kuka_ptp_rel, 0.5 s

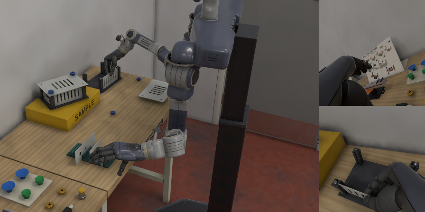R joints 41 41 -15 56 47 -79 -3, 580 -349 934, -7 61 -79, 96 -17 -22, 0, tips 15 37 125, 21 52 125, 4 53 125, -13 53 122, -27 51 110. L joints 73 4 25 115 72 -87 -59, 262 518 1077, 61 21 -77, -72 -26 -64, 96, tips 15 12 123, 21 -106 124, 4 -106 125, -13 -107 122, -28 -104 102. Torso joints 681. Base. Camera -155 1536 2009, 20 -82 -54, -97 -25 4

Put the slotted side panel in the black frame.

R: PTP_REL {A1 -0.14, A2 0.29, A3 0.00, A4 -0.63, A5 0.03, A6 0.19, A7 -0.14}
R: GRIP(15.1)
R: SET_thumb({thumb_x -0.3, thumb_y -5.2, thumb_z -0.7})
R: SET_index({index_x 0.0, index_y 8.5, index_z 0.0})
R: SET_middle({middle_x 0.0, middle_y 7.8, middle_z 0.1})
R: SET_ring({ring_x 0.3, ring_y 9.4, ring_z 0.1})
R: SET_little({little_x 0.4, little_y 12.9, little_z -0.4})
L: PTP_REL {A1 -0.10, A2 -0.03, A3 -0.09, A4 0.03, A5 -0.11, A6 0.14, A7 0.03}
